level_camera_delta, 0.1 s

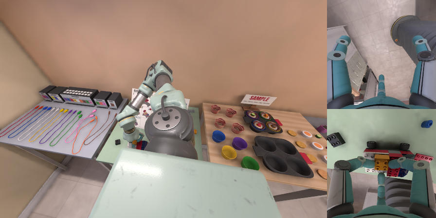R -185 647 336, -2 100 -1, 87 1 -49, 32, tips 0 -25 133, 22 14 133, -18 10 132. L -313 296 -440, 0 100 0, -8 0 100, 142, tips 0 82 147, 71 -41 147, -71 -41 147. Base. Head -80 45. Camera 725, 0 71 71, 100 0 0

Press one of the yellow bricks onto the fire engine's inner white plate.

R501502500500500500496t500502499i498497499m500500500 B500500500
